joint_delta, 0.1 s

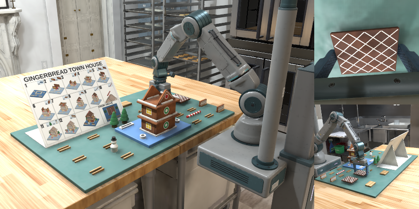R joints -17 39 -24 99 21 46 72, 591 -2 937, 0 0 -100, -100 -2 0, 109. Torso joints 555. Base. Camera -483 1089 1547, 66 -66 -37, -71 -71 0

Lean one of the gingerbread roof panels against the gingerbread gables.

R500500500500500500500492 B500500500
